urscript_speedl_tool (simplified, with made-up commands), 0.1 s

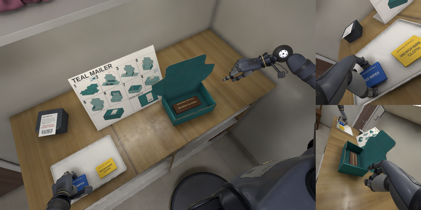R 378 717 565, -27 96 0, -96 -27 1, 10, tips 18 48 123, 23 100 126, 5 47 123, -10 41 60, -22 40 54. L -365 851 89, 0 100 0, 51 0 -86, 64, tips 16 -7 125, 24 -86 126, 6 -85 125, -10 -40 66, -22 -39 59. Base. Camera 870, -1 86 50, 100 1 0

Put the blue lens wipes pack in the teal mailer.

right: speedl(in_tool([0.000, 0.000, 0.000, 0.00, 0.00, 0.00]), a=5)
right: rq_move(218)
right: set_thumb([0.000, 0.000, 0.000])
right: set_index([0.000, 0.000, 0.000])
right: set_middle([0.000, 0.000, 0.000])
right: set_ring([0.000, 0.000, 0.000])
right: set_little([0.000, 0.000, 0.000])
left: speedl(in_tool([0.000, 0.000, 0.000, 0.00, 0.00, 0.00]), a=5)
left: rq_move(105)
left: set_thumb([0.000, -0.009, 0.000])
left: set_index([0.000, 0.000, 0.000])
left: set_middle([0.001, 0.012, 0.000])
left: set_ring([0.000, 0.000, 0.000])
left: set_little([0.000, 0.000, 0.000])
set_base([0.000, 0.000, 0.00])
